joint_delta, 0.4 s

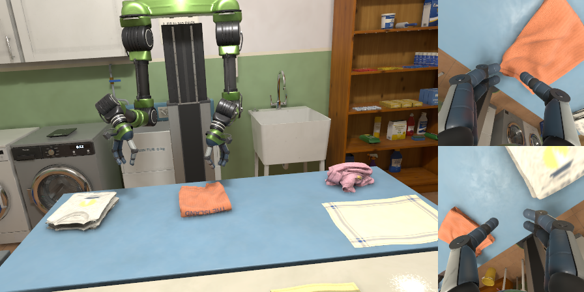R joints 19 -1 117 39 -91 119, 494 -289 1039, 14 -1 -99, -65 -76 -8, 42, tips 0 -30 145, 12 29 147, -12 29 147. L joints -14 -1 109 26 -75 139, 486 76 980, 4 -1 -100, 57 -82 2, 32, tips 0 24 144, 12 -26 146, -12 -26 146. Torso joints 768. Base. Camera 1710 -66 1458, -94 12 -31, 14 99 -6

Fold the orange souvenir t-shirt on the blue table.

R367434522403625651501t500500500i500500500m500500500 L497483486441554604509t500506502i500497501m500497501 B500500500
